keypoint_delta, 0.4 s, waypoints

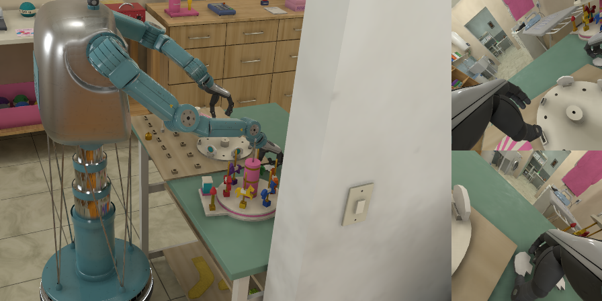R 240 1078 1767, 2 100 0, 94 -2 34, 34, tips 16 13 110, 15 80 111, 6 43 74. L 49 964 1978, 6 99 -8, -87 1 -50, 48, tips 15 -15 124, 22 -78 125, 4 -78 125. Base. Camera 1084, 4 50 87, 100 -7 0

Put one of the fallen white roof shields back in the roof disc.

R500507500503500501495500498t500500500i500500500m500500501 L500500500496500498504500502t499500500i500500500m500500500 B500500500
